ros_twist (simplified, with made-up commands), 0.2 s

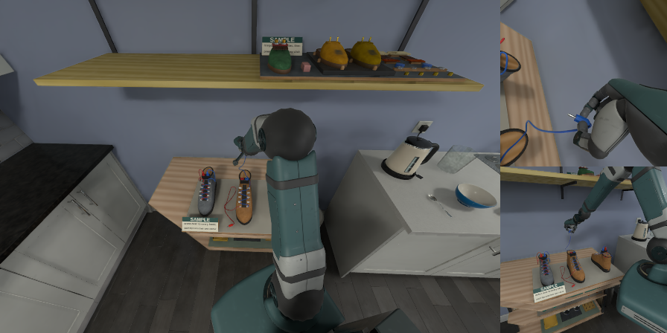R 669 -135 335, 30 -32 -90, 95 13 27, 1, tips 14 34 107, 19 54 109, 6 46 63. Base. Head -25 44. Camera 15 137 900, 65 -31 -69, -43 -90 0

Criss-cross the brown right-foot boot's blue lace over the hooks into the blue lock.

twist: {linear: {x: -0.096, y: 0.015, z: -0.145}, angular: {x: -0.37, y: 0.35, z: 0.34}}
gripper: {position: 0.000}
thumb: {thumb_x: 0.000, thumb_y: -0.010, thumb_z: 0.005}
index: {index_x: -0.004, index_y: 0.005, index_z: 0.005}
middle: {middle_x: 0.000, middle_y: 0.000, middle_z: 0.000}
cmd_vel: {linear: {x: 0.000, y: 0.000}, angular: {z: 0.00}}
head: {pan: 0.00, tilt: 0.00}
